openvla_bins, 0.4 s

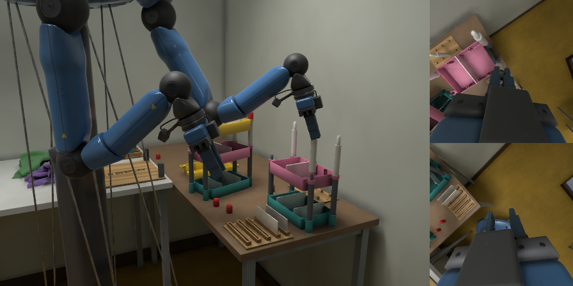R 7 67 934, 44 88 19, -12 27 -96, 34. L 314 -27 1203, 30 94 16, -30 25 -92, 10. Base. Camera 636, -1 -96 -27

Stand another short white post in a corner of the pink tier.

128 128 128 128 128 128 93 128 141 132 128 128 128 1 128 128 128
